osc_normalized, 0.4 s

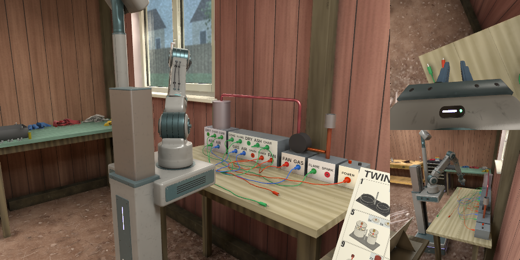R 410 451 94, 22 45 -87, 91 -42 2, 26. Base. Camera -765 -890 522, 71 67 -19, 68 -73 -2

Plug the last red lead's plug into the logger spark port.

[-0.194, 0.124, -0.189, -0.006, 0.004, 0.255, 0.53, 0.000, 0.000, 0.000]
